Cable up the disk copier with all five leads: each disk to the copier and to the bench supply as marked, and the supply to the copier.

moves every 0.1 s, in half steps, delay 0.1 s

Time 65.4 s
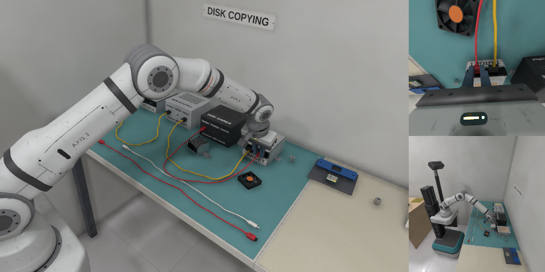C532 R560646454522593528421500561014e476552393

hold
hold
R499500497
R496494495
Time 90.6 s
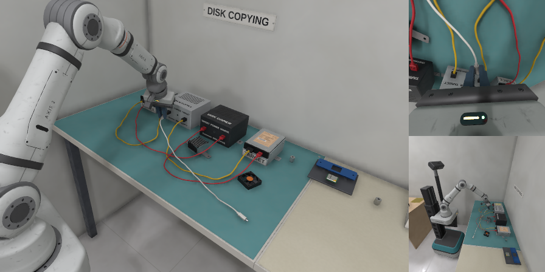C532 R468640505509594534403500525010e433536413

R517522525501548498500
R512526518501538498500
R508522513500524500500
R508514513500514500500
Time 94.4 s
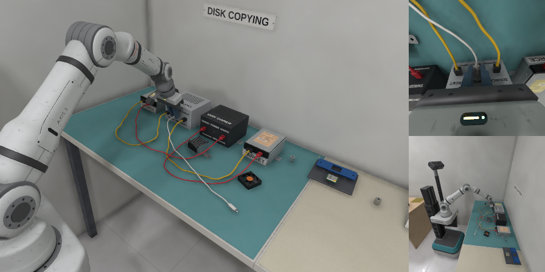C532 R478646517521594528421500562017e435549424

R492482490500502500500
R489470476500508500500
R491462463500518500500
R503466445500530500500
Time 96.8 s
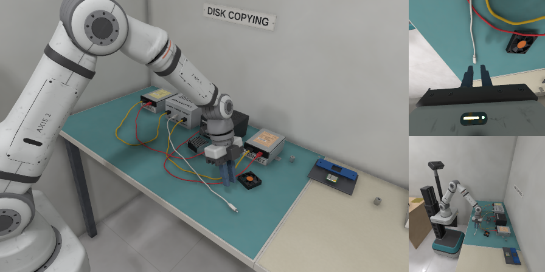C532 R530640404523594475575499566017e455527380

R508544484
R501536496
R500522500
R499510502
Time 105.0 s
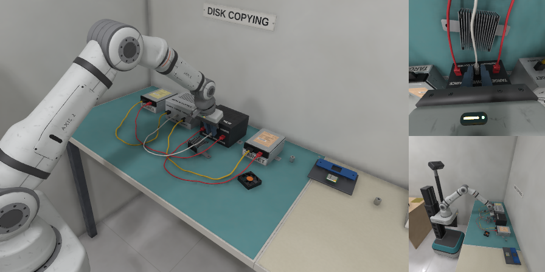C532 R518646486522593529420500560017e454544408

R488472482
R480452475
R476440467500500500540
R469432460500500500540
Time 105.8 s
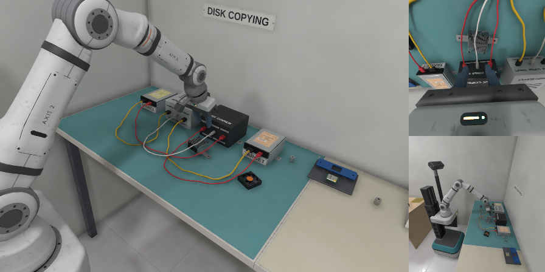C532 R508628474522593529420500560043e444528395

R484492477
R492498490
hold
hold
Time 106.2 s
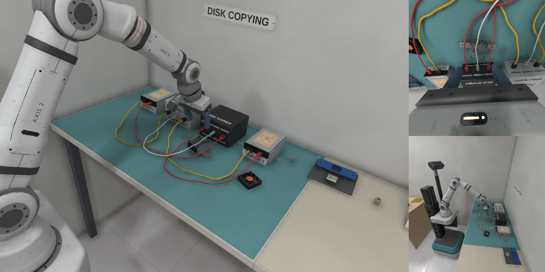C532 R504625468522593529420500560069e440524390

hold
hold
R500500500
hold
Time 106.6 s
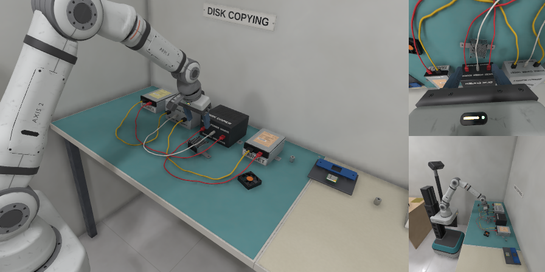C532 R504625468522593529420500560069e440524390

hold
hold
hold
hold
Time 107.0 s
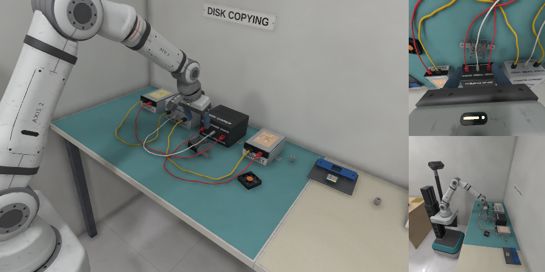C532 R504625468522593529420500560069e440524390

hold
hold
hold
hold
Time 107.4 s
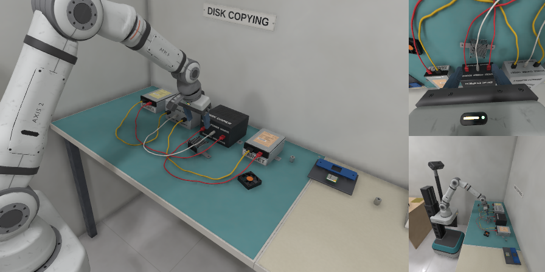C532 R504625468522593529420500560069e440524390

done
